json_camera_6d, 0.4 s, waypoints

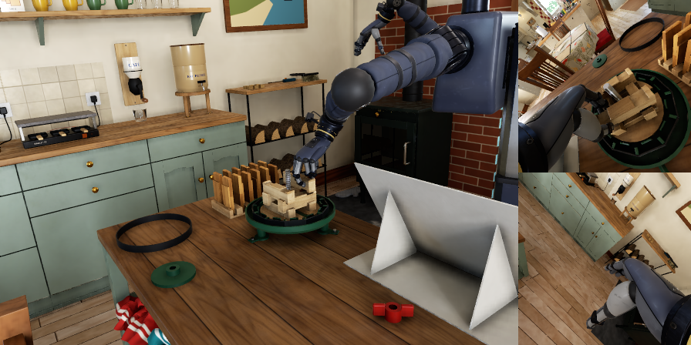R 468 -512 1725, 7 95 30, -75 -15 64, 96, tips 15 -12 123, 21 106 124, 4 106 125, -13 107 122, -28 104 102. L 143 25 1228, 4 94 34, 83 -22 52, 20, tips 15 -29 124, 24 -64 125, 7 -64 125, -10 -43 56, -22 -41 51. Base. Camera 560, -7 -95 -30
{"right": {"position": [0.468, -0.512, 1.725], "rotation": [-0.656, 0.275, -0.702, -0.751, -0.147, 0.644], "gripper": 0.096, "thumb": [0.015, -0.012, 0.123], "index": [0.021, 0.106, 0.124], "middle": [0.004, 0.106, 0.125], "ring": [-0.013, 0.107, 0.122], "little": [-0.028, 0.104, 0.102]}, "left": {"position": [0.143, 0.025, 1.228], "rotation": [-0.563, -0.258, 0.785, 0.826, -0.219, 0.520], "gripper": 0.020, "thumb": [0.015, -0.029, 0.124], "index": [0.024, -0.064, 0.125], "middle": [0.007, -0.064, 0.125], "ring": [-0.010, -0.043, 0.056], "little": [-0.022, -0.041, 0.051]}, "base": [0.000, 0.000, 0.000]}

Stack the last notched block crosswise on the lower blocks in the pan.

{"right": {"position": [0.468, -0.512, 1.725], "rotation": [-0.656, 0.275, -0.702, -0.751, -0.147, 0.644], "gripper": 0.096, "thumb": [0.015, -0.012, 0.123], "index": [0.021, 0.106, 0.124], "middle": [0.004, 0.106, 0.125], "ring": [-0.013, 0.107, 0.122], "little": [-0.028, 0.104, 0.102]}, "left": {"position": [0.143, 0.037, 1.233], "rotation": [-0.560, -0.206, 0.803, 0.826, -0.220, 0.519], "gripper": 0.005, "thumb": [0.018, -0.055, 0.115], "index": [0.022, -0.049, 0.121], "middle": [0.005, -0.051, 0.120], "ring": [-0.010, -0.042, 0.056], "little": [-0.021, -0.041, 0.051]}, "base": [0.000, 0.000, 0.000]}
